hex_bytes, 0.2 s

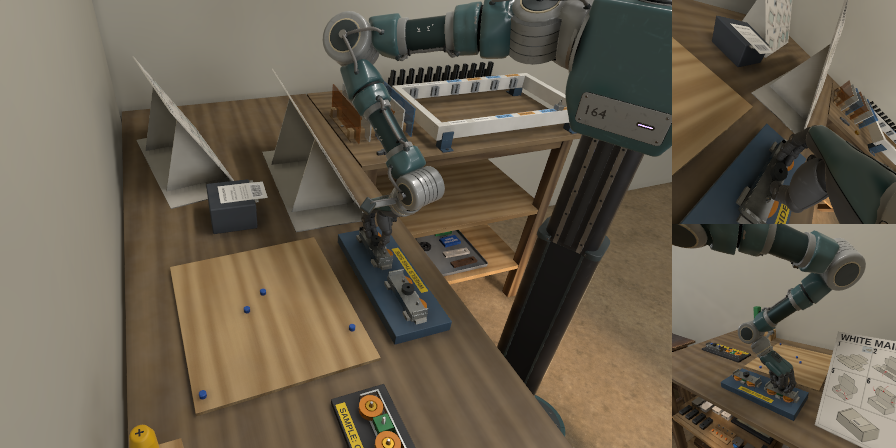R 123 692 867, 1 100 0, -44 0 90, 29, tips 15 25 124, 23 69 126, 7 69 125, -10 40 66, -22 39 60. Base. Camera 754, 3 60 80, 100 -4 0

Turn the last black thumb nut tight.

8137F17F97EC811880C8C80882C8008007BF8008017CA7FA800800800800800800800800800
